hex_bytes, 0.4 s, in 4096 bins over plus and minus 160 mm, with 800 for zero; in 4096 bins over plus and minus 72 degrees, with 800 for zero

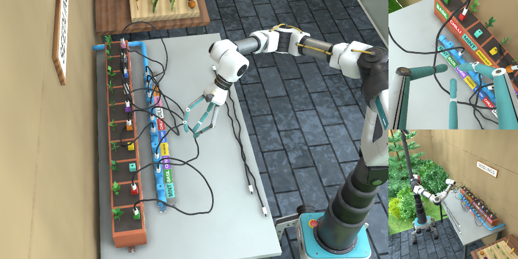R -6 1267 998, -49 80 -35, -52 6 85, 27, tips 0 -20 199, 17 10 200, -18 10 199. Base. Camera 2294, 0 78 62, 100 0 0

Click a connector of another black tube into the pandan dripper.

7135B86C983B740A42D85800800800800800800800800800800800800
